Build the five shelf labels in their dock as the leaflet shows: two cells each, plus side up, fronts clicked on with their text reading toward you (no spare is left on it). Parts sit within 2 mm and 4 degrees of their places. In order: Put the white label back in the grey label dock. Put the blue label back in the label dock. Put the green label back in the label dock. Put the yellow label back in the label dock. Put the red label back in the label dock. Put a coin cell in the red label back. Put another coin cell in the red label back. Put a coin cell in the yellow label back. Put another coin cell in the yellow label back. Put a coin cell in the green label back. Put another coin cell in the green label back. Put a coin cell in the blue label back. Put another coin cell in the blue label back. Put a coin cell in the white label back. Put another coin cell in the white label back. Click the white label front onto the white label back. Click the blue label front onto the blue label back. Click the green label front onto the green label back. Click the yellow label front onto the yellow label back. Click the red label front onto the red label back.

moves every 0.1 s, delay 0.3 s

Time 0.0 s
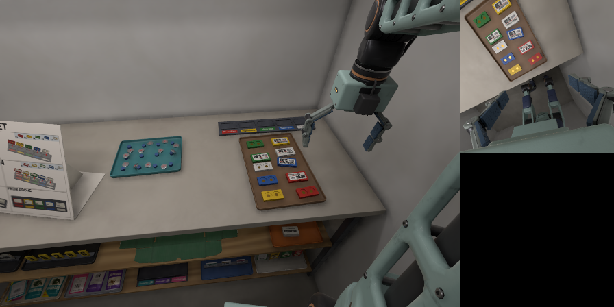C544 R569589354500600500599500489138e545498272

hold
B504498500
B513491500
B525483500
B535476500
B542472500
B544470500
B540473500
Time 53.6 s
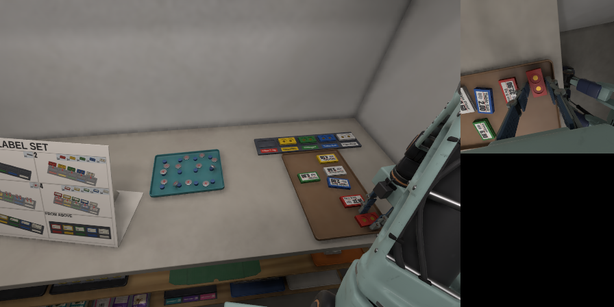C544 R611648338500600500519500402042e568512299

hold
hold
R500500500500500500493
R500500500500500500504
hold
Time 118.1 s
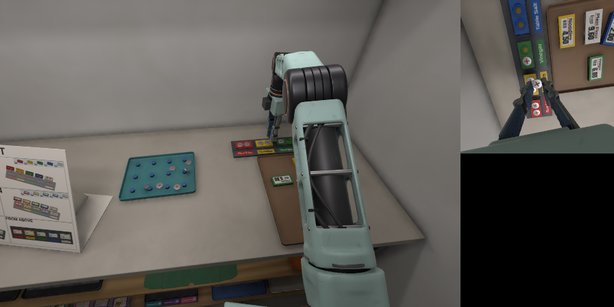C544 R548636422500600500521500402022e539545338

R511515505501502499500
R503510502
hold
hold
hold
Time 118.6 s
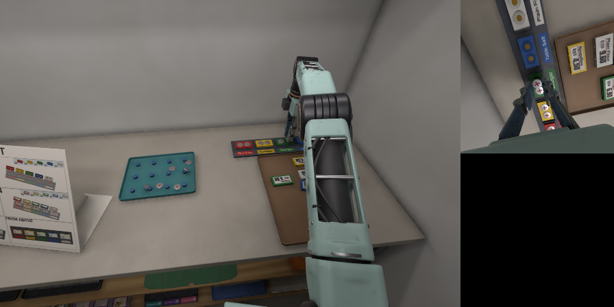C544 R566642429500600500511500401022e549560343

hold
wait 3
R500502499
R501504499499500500500
R501504500
R501504500
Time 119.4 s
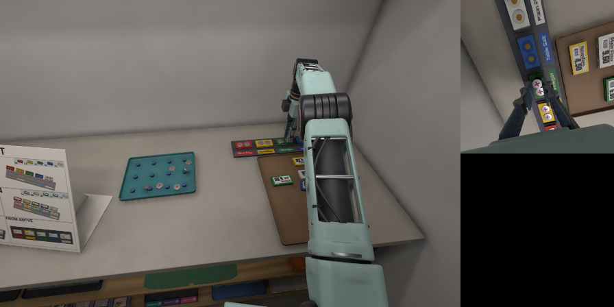C544 R566643429500600501511501401022e549560343

R500503500
R500503500
R500503500
R500502500
hold
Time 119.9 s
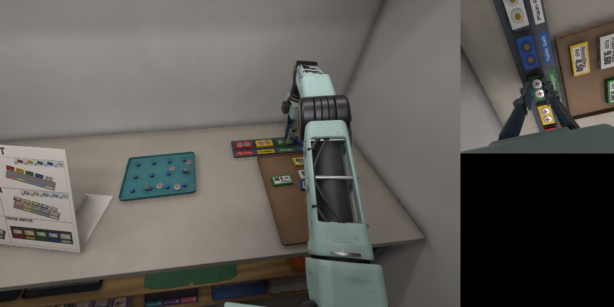C544 R566645429500600500511500401022e549561344

hold
R500500500500500500510
R500500500500500500509
hold
hold
R499495500
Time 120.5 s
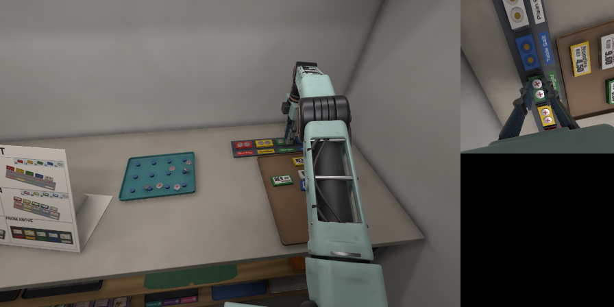C544 R566646429500600500511500401026e549561344

R497483499500499500500
R487476496500497500500
R469478491500494500500
R455486487500491500500
R450493484500490500500
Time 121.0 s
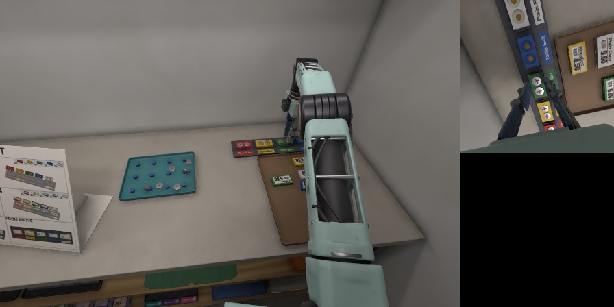C544 R565641428500600500512500401032e548560343

R449498484500489500500
R447499484500487500500
R449500484499486500500
R449500484499485500500e482488490
R449500484500485500500
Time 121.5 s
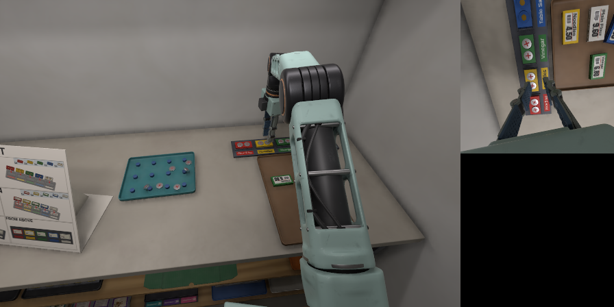C544 R539636421500600501530501405032e536543337

R448499484500485500500
R448500484499485500500
R448500484499484501500
R449500484500484501500
R448500484500485500500
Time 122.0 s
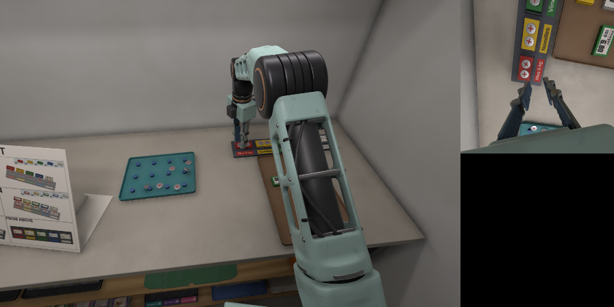C544 R511636413501600501556500417032e525536331

R447500484500485500500
R449500484500485500500
R449500484500486500500
R448500484500487500500
R449502484500489501500
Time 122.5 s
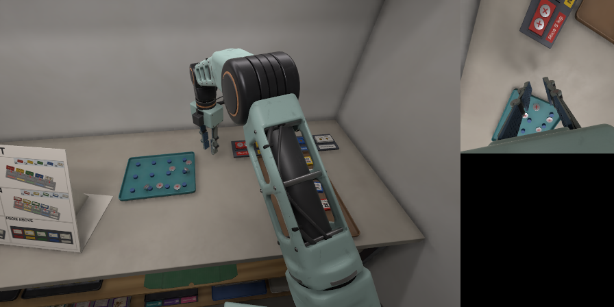C544 R483636404500600500577500437032e513535327

R449505484500490501500
R457512487500491500500
R469521491500494500500
R484522496500497501500
R494515499
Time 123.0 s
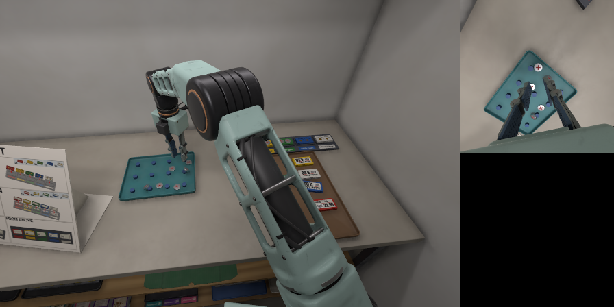C544 R454637395500600500590500456032e501540324

R499507500
R500502500500500500500
hold
hold
hold
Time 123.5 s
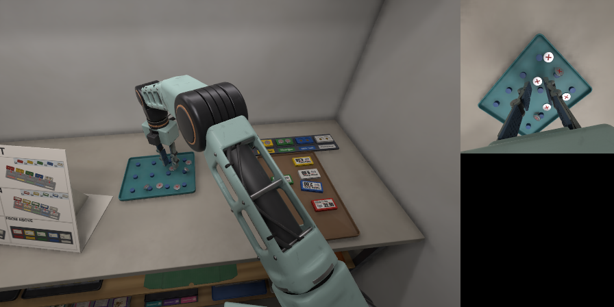C544 R448645393500600500592500460032e496546325

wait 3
R500504500
R501508500
R501509500
R501506500
R500505500
R500504500
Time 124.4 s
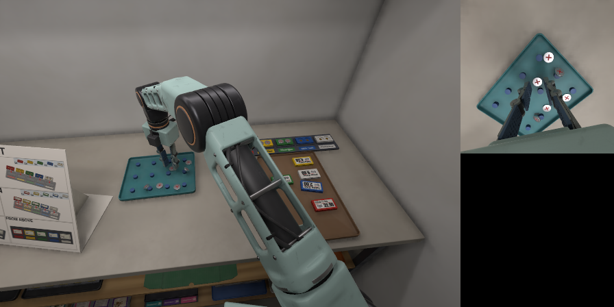C544 R448646394500600500592500460032e495547326

hold
R500501500
hold
R500501500500500500486
hold
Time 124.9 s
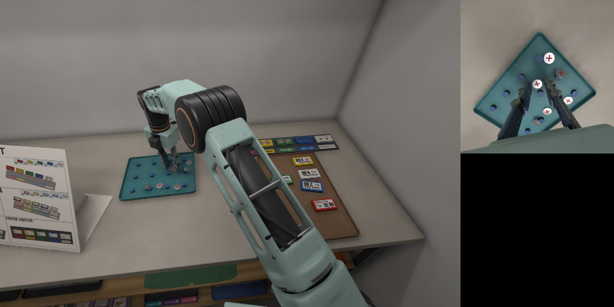C544 R448649394500600500592500460032e495548326

hold
hold
hold
R500500500500500500493
R500500500500500500504
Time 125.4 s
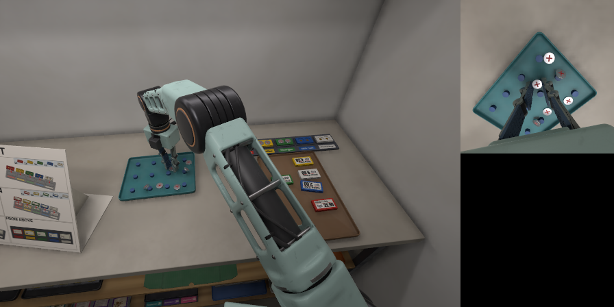C544 R448650394500600500592500460023e495548326

hold
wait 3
R500492500
R500483500
R500475500
R500473500
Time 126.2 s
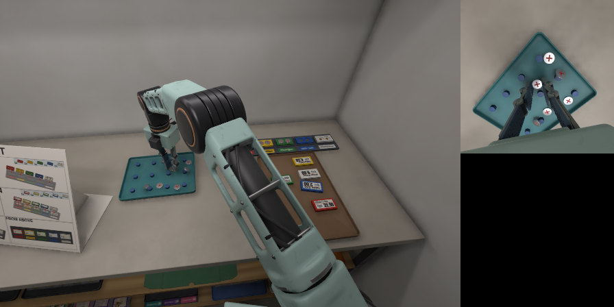C544 R448650394500600500592500460023e495548326

R500477500
R500484500
R500492500
hold
hold
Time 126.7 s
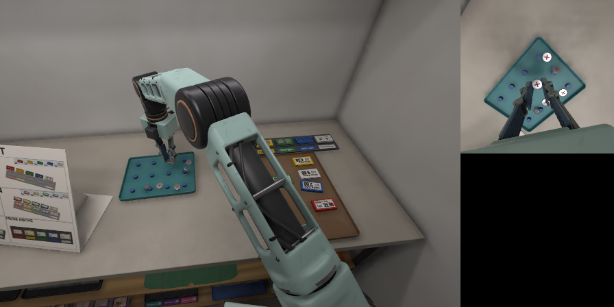C544 R448638394500600500592500460023e496543324

hold
hold
B500498500
B502493500
B504485500
B505477500
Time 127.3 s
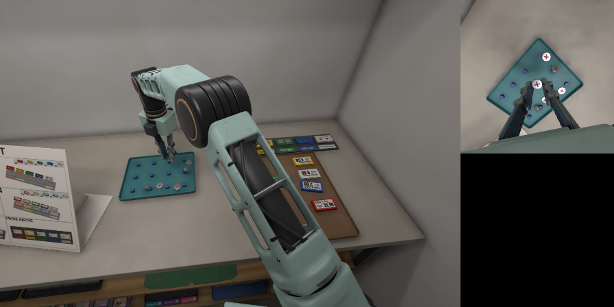C544 R448636394500600500592500460023e497543324

B506471500
B507470500
B507470500
B506474500
B505479500
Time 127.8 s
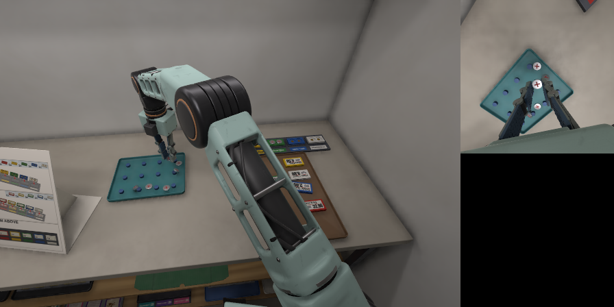C544 R448636394500600500592500460023e495543324

B504486500
hold
hold
hold
R511500503 B500499500
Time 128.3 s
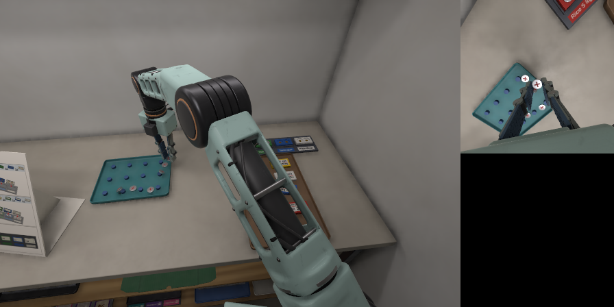C544 R448636394500600500592500460023e496543324

R525500508500502500500
R537499512500505501500
R544499514500508500500
R548500515500511500500
R550500516500513500500
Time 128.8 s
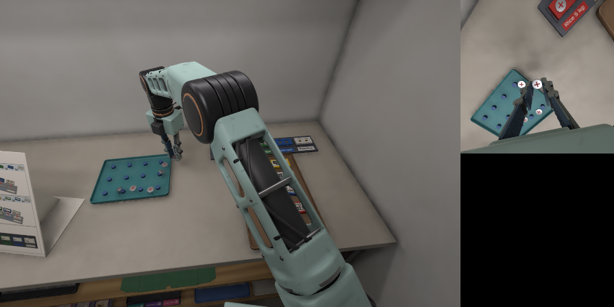C544 R455636396500600500591500458023e499541324

R551500516500514500500
R551499516500515499500
R550500516500517499500
R550500516500517499500
R550500516500517500500
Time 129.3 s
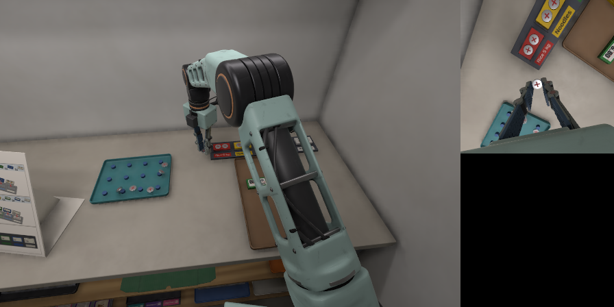C544 R483636404500600500578501438023e511536326

R551500516500518500500
R551500516500518500500
R550500516500517500500
R550500516500517500500
R550501516500516499500
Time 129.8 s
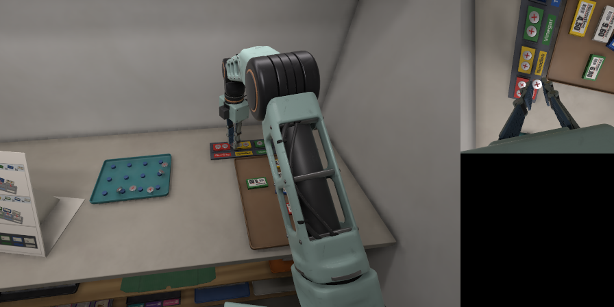C544 R510636413500600500554500416023e522536330

R550500516501515499500
R550500516501514500500
R550503516501512500500
R547508515500510500500
R534514511500508500500
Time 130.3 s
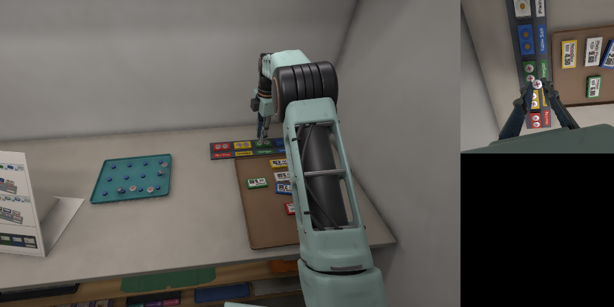C544 R538635421500600500525500403023e533542336

R520517507
R508514503501502499500
R502508501
R500503500
hold
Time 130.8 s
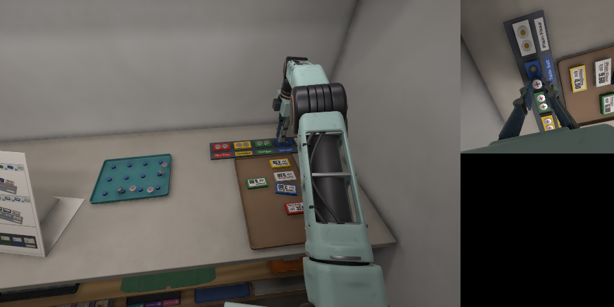C544 R557642427500600500511500401023e543554342

hold
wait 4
R501502501
R501504502499499501500
R501504501
R500504500500500500500
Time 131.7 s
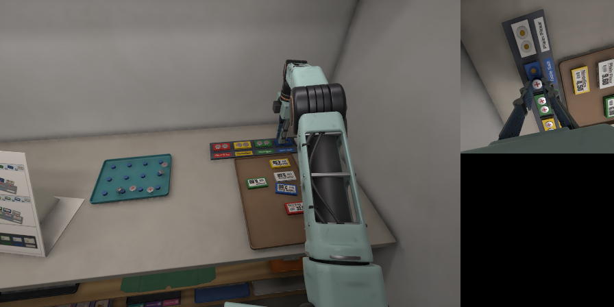C544 R557643427500600501511501401023e543554342

R500502500
R500502500
R500503500
hold
hold
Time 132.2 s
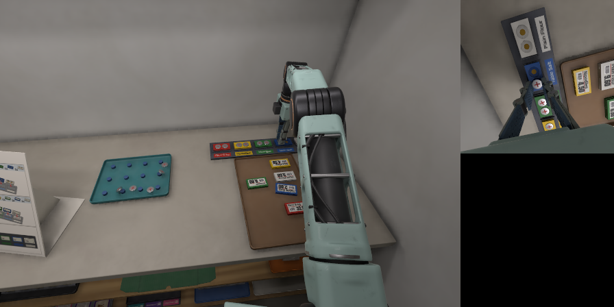C544 R557645427500600500511500401023e544556343

R500501500500500500510
R500501500500500500509
hold
R500501500
R500499500
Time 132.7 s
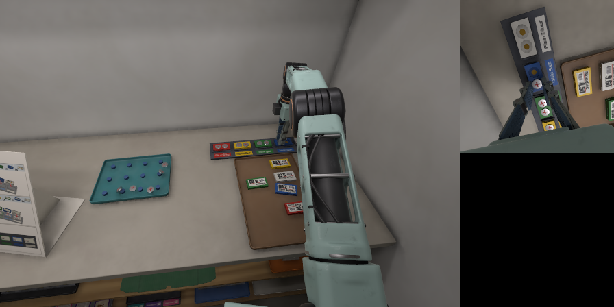C544 R557646428500600500511500401024e544557343

R499489499
R494478499500501500497
R478476495500503500497
R461483491500504500500
R450490488500505500500
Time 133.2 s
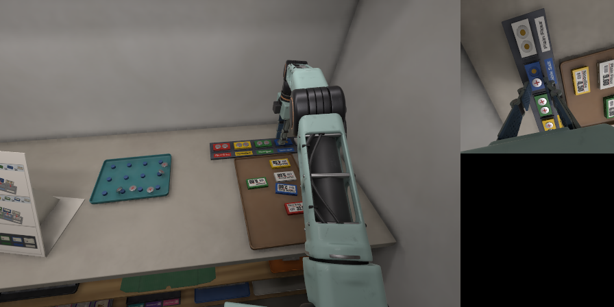C544 R557642427500600500511500401030e544556342

R448495487500507500500
R448499487499507500500
R448500487499507500500
R447500487500508500500
R447500487500509500500
